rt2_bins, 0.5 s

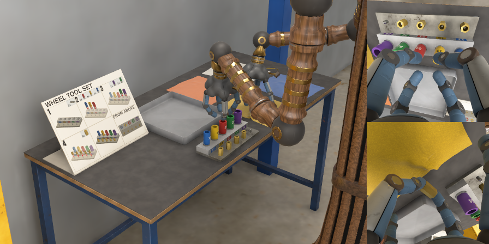R 560 -229 73, -4 34 -94, -11 93 34, 22, tips 0 -19 179, 116 0 177, 0 22 179, -116 0 177. L 498 74 160, 7 -18 -98, -73 66 -18, 36, tips 0 28 179, 28 0 179, 0 -28 179, -28 0 179. Base. Camera -614 1698 1166, 55 -69 -47, -78 -63 0

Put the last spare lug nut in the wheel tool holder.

0 130 116 136 188 136 128 246 128 128 128 128 128 128 128 128 128 128 128 128 140 71 135 92 130 130 208 128 128 128 128 128 128 128 128 128 128 128 128 128 128 128
